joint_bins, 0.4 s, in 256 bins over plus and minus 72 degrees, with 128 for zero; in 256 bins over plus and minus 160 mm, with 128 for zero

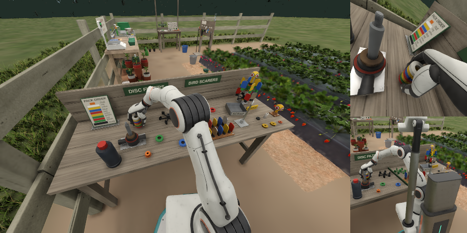R joints -23 37 80 29 54 -89, 649 389 40, -3 3 -100, 29 96 2, 45, tips 22 33 176, 34 100 178, 9 98 178, -14 61 80, -31 59 72. Torso joints 378. Base. Camera 25 153 670, 73 -4 -68, -6 -100 0

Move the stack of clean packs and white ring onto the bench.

128 131 128 131 126 125 56 128 128 128 128 128 128 128 128 128 128 128 128 128 128 128 128 128 128 128
